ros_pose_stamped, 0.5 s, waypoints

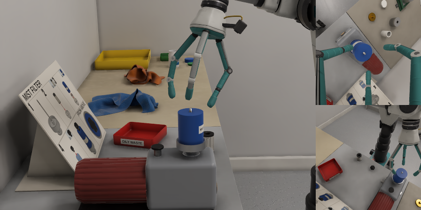R 447 271 275, 28 33 -90, 89 26 37, 89, tips 0 -50 199, 44 25 199, -44 26 200. Camera 508 1305 577, 1 -96 -30, -100 0 -3
pose: {position: {x: 0.4470, y: 0.2715, z: 0.2751}, orientation: {x: 0.566, y: 0.794, z: 0.220, w: 0.020}}
gripper: {position: 0.0888}
thumb: {thumb_x: 0.0000, thumb_y: -0.0504, thumb_z: 0.1993}
index: {index_x: 0.0441, index_y: 0.0253, index_z: 0.1993}
middle: {middle_x: -0.0442, middle_y: 0.0257, middle_z: 0.1997}

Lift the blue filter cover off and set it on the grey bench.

pose: {position: {x: 0.4480, y: 0.2713, z: 0.2212}, orientation: {x: 0.565, y: 0.795, z: 0.221, w: 0.023}}
gripper: {position: 0.0704}
thumb: {thumb_x: 0.0000, thumb_y: -0.0404, thumb_z: 0.1994}
index: {index_x: 0.0359, index_y: 0.0204, index_z: 0.1994}
middle: {middle_x: -0.0354, middle_y: 0.0209, middle_z: 0.1997}
